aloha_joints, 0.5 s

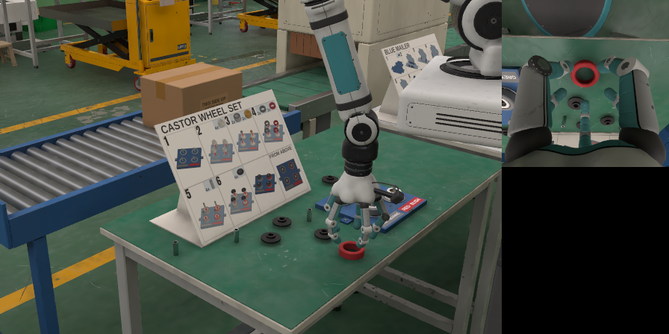R joints -17 57 143 0 -20 -5, 266 64 57, 0 0 -100, 93 37 0, 70, tips 0 -43 147, 41 -13 147, 26 35 147, -25 34 147, -41 -13 147. Torso joints 876. Base. Camera -46 1240 722, 40 -83 -39, -90 -44 1
[-0.296, 0.998, 2.496, 0.000, -0.352, -0.085, 0.44, 0.000, -0.043, 0.147, 0.041, -0.013, 0.147, 0.026, 0.035, 0.147, -0.025, 0.034, 0.147, -0.041, -0.013, 0.147, 0.876, 0.000, 0.000, 0.000]

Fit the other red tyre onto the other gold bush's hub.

[-0.298, 1.052, 2.463, -0.005, -0.372, -0.080, 0.44, 0.000, -0.043, 0.147, 0.041, -0.014, 0.147, 0.026, 0.035, 0.147, -0.026, 0.034, 0.147, -0.041, -0.013, 0.147, 0.876, 0.000, 0.000, 0.000]
